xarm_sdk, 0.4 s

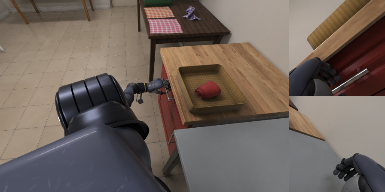R 437 -291 912, 42 14 -90, 85 28 44, 39, tips 15 20 124, 21 74 125, 4 74 125, -12 75 122, -28 77 109. L 471 490 690, 71 -22 -67, -64 20 -74, 26, tips 15 -27 124, 21 -67 125, 4 -67 125, -12 -68 122, -28 -71 109. Base. Head 62 52. Camera 85 66 1348, 29 54 -79, 88 -47 0
right.set_servo_cartesian([436.9, -290.9, 912.0, 153.8, 0.0, 108.0])
right.set_gripper_position(350)
right.move_thumb(14.8, 19.7, 124.3)
right.move_index(21.2, 74.2, 125.2)
right.move_middle(3.9, 74.3, 125.2)
right.move_ring(-12.4, 74.7, 121.8)
right.move_little(-27.7, 76.5, 109.5)
left.set_servo_cartesian([471.2, 489.5, 689.6, -132.2, 0.0, -107.4])
left.set_gripper_position(229)
left.move_thumb(15.0, -26.5, 124.0)
left.move_index(21.1, -67.3, 124.9)
left.move_middle(4.1, -67.4, 124.6)
left.move_ring(-12.5, -68.2, 122.0)
left.move_little(-28.1, -70.6, 109.4)
base.move(0.0, 0.0, 0.0)
head.move(62.0, 52.0)

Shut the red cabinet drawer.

right.set_servo_cartesian([436.8, -290.8, 912.1, 153.8, 0.0, 108.0])
right.move_thumb(14.9, 19.5, 124.3)
right.move_index(21.2, 74.2, 125.1)
right.move_middle(4.0, 74.3, 125.1)
right.move_ring(-12.4, 74.8, 121.7)
right.move_little(-27.7, 76.7, 109.4)
left.set_servo_cartesian([466.4, 490.9, 693.3, -132.2, -0.1, -107.4])
left.set_gripper_position(269)
left.move_thumb(15.0, -24.3, 124.0)
left.move_index(21.1, -69.0, 124.9)
left.move_middle(4.4, -69.3, 125.6)
left.move_ring(-12.4, -69.6, 122.0)
left.move_little(-28.0, -72.0, 109.4)
head.move(61.8, 51.9)
